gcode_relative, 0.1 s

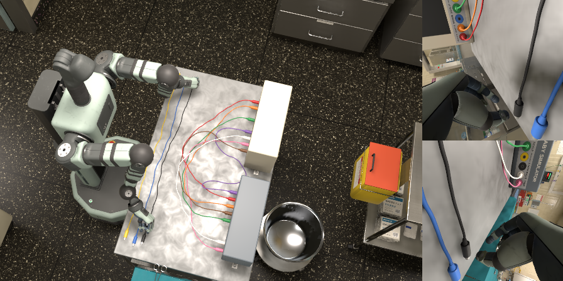R 390 -375 48, 0 -71 -70, 100 0 1, 8, tips 13 24 105, 13 54 105, 5 37 62, -8 34 55. L 396 398 47, -1 71 -71, -100 0 1, 8, tips 13 -25 105, 13 -54 105, 5 -36 63, -8 -34 55. Base. Camera 720 -692 2026, -7 37 -92, 97 25 2

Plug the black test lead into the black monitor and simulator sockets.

T1 G91 G1 X-0.8 Y-1.1 Z-7.3 A0.0 B0.0 C0.0 S8.2
T2 G91 G1 X-0.8 Y1.3 Z-7.5 A0.0 B0.0 C0.0 S8.3
